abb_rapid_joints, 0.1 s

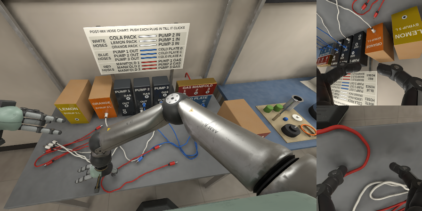R joints 75 -18 -114 80 -52 -12 94, 335 246 32, 0 28 -96, -2 96 28, 79, tips 0 -51 145, 23 102 129, 0 45 146, -23 103 129. L joints 78 99 -72 124 -52 11 -5, 491 390 333, 55 -39 -74, 57 82 0, 25, tips 0 22 129, 23 -101 130, 0 -21 130, -23 -101 131. Torso joints 814. Base. Camera 130 -6 740, 66 -9 -74, -13 -99 0
T_ROB_R: MoveAbsJ [75.4,-17.8,-113.9,79.8,-51.9,-12.3,94.0], vmax, fine, tool0;
T_ROB_R: g_MoveTo 78.7;
T_ROB_R: Set_thumb [0.0,-51.1,145.0];
T_ROB_R: Set_index [23.0,102.4,129.1];
T_ROB_R: Set_middle [0.0,45.3,146.2];
T_ROB_R: Set_ring [-23.0,102.5,129.0];
T_ROB_L: MoveAbsJ [77.9,99.4,-72.3,123.7,-51.6,10.8,-4.7], vmax, fine, tool0;
T_ROB_L: g_MoveTo 25.2;
T_ROB_L: Set_thumb [0.0,22.1,128.7];
T_ROB_L: Set_index [23.0,-101.2,130.5];
T_ROB_L: Set_middle [0.0,-20.8,130.3];
T_ROB_L: Set_ring [-23.0,-101.0,130.7];
Set_torso [814.5];
Set_base [0.0,0.0,0.0];

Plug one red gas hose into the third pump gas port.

T_ROB_R: MoveAbsJ [75.8,-16.2,-113.2,82.7,-51.6,-13.4,94.5], vmax, fine, tool0;
T_ROB_R: g_MoveTo 88.0;
T_ROB_R: Set_thumb [0.0,-59.8,145.0];
T_ROB_R: Set_index [23.0,102.9,128.9];
T_ROB_R: Set_middle [0.0,45.4,146.1];
T_ROB_R: Set_ring [-23.0,102.8,128.6];
T_ROB_L: MoveAbsJ [78.0,99.4,-72.2,123.8,-51.8,10.8,-4.6], vmax, fine, tool0;
T_ROB_L: g_MoveTo 25.0;
T_ROB_L: Set_thumb [0.0,22.0,128.7];
T_ROB_L: Set_index [23.0,-102.4,129.4];
T_ROB_L: Set_middle [0.0,-21.2,130.5];
T_ROB_L: Set_ring [-23.0,-103.6,128.2];
Set_base [0.0,-0.1,0.0];
